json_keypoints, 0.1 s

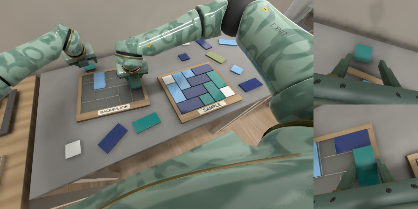R 542 -81 49, 45 -6 -89, -14 -99 -1, 49. L 712 101 53, 54 3 -84, 6 -100 0, 66. Base. Head -23 59. Camera 147 -26 452, 47 -20 -86, -39 -92 0
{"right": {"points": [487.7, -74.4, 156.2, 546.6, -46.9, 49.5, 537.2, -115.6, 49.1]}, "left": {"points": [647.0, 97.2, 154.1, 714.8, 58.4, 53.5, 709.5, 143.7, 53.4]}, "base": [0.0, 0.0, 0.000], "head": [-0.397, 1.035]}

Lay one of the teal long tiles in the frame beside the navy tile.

{"right": {"points": [488.7, -71.8, 155.0, 547.3, -46.5, 48.3, 538.7, -110.4, 47.9]}, "left": {"points": [646.9, 96.8, 154.3, 714.7, 58.0, 53.7, 709.4, 143.3, 53.5]}, "base": [-0.1, 0.0, 0.000]}
